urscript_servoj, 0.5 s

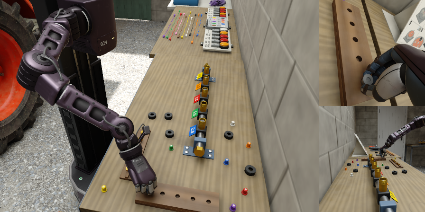R joints 89 62 -122 81 53 -37 72, 553 -410 879, 0 0 -100, 91 -41 0, 8, tips 12 26 104, 20 49 106, 5 44 104, -8 34 51, -18 34 46. Torso joints 700. Base. Camera 784 -764 1495, -38 71 -60, 88 48 0
servoj([1.5580, 1.0761, -2.1209, 1.4185, 0.9175, -0.6480, 1.2579])
rq_move(231)
set_thumb([0.012, 0.026, 0.104])
set_index([0.020, 0.049, 0.106])
set_middle([0.005, 0.044, 0.104])
set_ring([-0.008, 0.034, 0.051])
set_little([-0.018, 0.034, 0.046])
set_torso([0.700])
set_base([0.000, 0.000, 0.0000])

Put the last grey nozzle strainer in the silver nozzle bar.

servoj([1.6452, 1.0660, -2.0627, 1.6132, 0.9014, -0.8359, 1.2924])
rq_move(255)
set_thumb([0.013, 0.030, 0.103])
set_index([0.019, 0.045, 0.105])
set_middle([0.006, 0.045, 0.104])
set_ring([-0.008, 0.035, 0.051])
